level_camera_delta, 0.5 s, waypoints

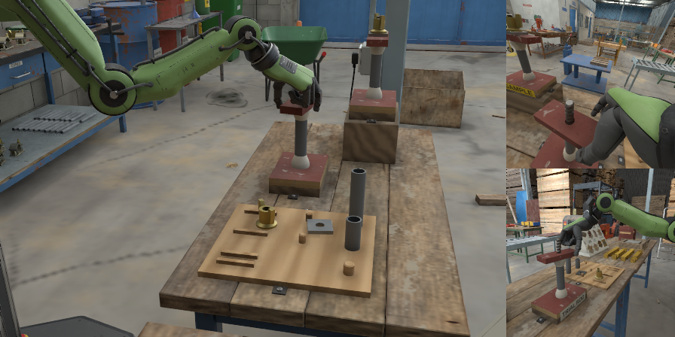R 98 336 1201, 9 91 41, 97 2 -26, 46, tips 15 5 124, 14 88 125, 6 43 74, -10 41 65. Base. Camera 530, -1 38 93, 100 1 0

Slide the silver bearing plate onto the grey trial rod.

R520500472500509500502t500500500i500502500m500500499r500500499 B500500500
